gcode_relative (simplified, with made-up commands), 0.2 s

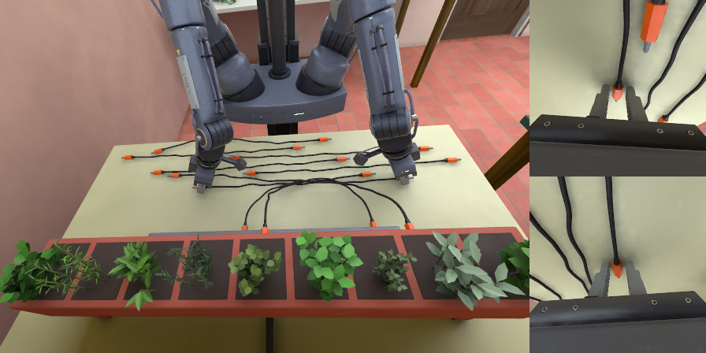R 448 -252 17, 0 -42 -91, 100 0 0, 24. L 451 331 16, -1 42 -91, -100 0 0, 24. Base. Camera 868 2 583, -61 -9 -78, -1 99 -10

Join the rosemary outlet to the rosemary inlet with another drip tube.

T1 G91 G1 X0.0 Y-0.3 Z0.2 A0.0 B0.0 C0.0 S0.0
T2 G91 G1 X-0.5 Y0.6 Z-0.1 A0.0 B0.0 C0.0 S0.0
